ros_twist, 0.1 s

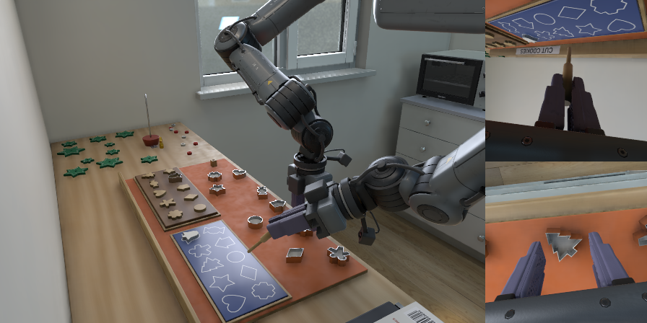R 274 -87 47, 0 0 -100, -6 100 0, 53. L 426 14 131, 64 -59 -49, 68 74 0, 11. Base. Camera 744 485 499, -44 -81 -39, -88 48 -3

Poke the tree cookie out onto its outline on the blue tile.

right_twist: {linear: {x: 0.002, y: -0.001, z: -0.055}, angular: {x: 0.00, y: 0.00, z: 0.00}}
right_gripper: {position: 0.053}
left_twist: {linear: {x: 0.000, y: 0.000, z: 0.000}, angular: {x: 0.00, y: 0.00, z: 0.00}}
left_gripper: {position: 0.000}
cmd_vel: {linear: {x: 0.000, y: 0.000}, angular: {z: 0.00}}
